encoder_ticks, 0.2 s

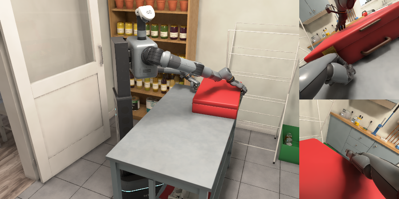R joints 68 22 -86 45 43 -46 96, 790 -120 883, 13 16 -98, 87 -50 3, 0, tips 67 95 79, 27 81 105, 6 84 111, -16 79 106. L joints 10 33 -27 96 53 -46 -12, 558 147 806, 0 -23 -97, -80 58 -14, 0, tips 38 -63 102, 25 -43 66, 6 -40 64, -13 -37 60. Torso joints 723. Base. Camera -364 -1733 1748, 23 87 -44, 96 -27 -2
2821,2300,1064,2555,2538,1519,3141,0,67,95,79,27,81,105,6,84,111,-16,79,106,2164,2425,1737,3141,2649,1522,1914,0,38,-63,102,25,-43,66,6,-40,64,-13,-37,60,723,0,0,2048

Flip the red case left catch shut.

2820,2304,1064,2565,2533,1517,3147,0,67,95,79,27,78,104,6,84,111,-16,78,106,2169,2423,1736,3139,2648,1521,1915,0,37,-65,101,25,-42,66,6,-41,65,-13,-37,60,723,0,0,2048
